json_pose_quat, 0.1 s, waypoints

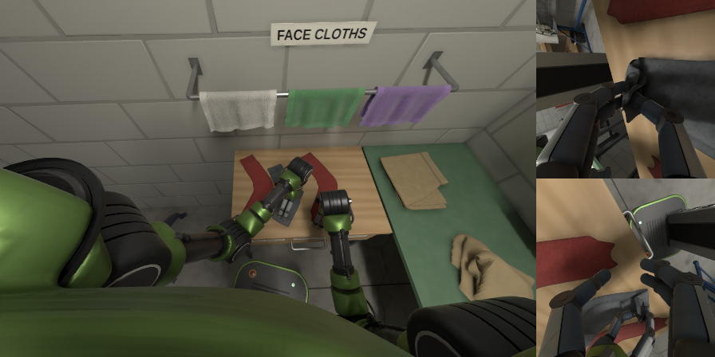R 386 -127 883, -17 3 -98, -96 20 17, 40, tips 0 -29 145, 12 28 146, -12 28 146. L 379 18 845, -72 16 -68, 66 -15 -73, 0, tips 0 8 145, 12 -5 147, -12 -4 148. Base. Head 14 60. Camera 98 15 1637, 48 12 -87, 24 -97 0
{"right": {"position": [0.386, -0.127, 0.883], "rotation": [0.056, 0.628, -0.773, -0.067], "gripper": 0.040, "thumb": [0.000, -0.029, 0.145], "index": [0.012, 0.028, 0.146], "middle": [-0.012, 0.028, 0.146]}, "left": {"position": [0.379, 0.018, 0.845], "rotation": [0.314, -0.717, -0.570, 0.250], "gripper": 0.000, "thumb": [0.000, 0.008, 0.145], "index": [0.012, -0.005, 0.147], "middle": [-0.012, -0.004, 0.148]}, "base": [0.000, 0.000, 0.000], "head": [0.243, 1.046]}

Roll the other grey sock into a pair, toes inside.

{"right": {"rotation": [0.060, 0.628, -0.773, -0.069], "thumb": [0.000, -0.030, 0.145], "middle": [-0.012, 0.029, 0.146]}, "left": {"position": [0.386, 0.017, 0.840], "rotation": [0.374, -0.687, -0.547, 0.297], "thumb": [0.000, -0.019, 0.128], "index": [0.012, 0.018, 0.134], "middle": [-0.012, 0.021, 0.134]}, "head": [0.248, 1.047]}
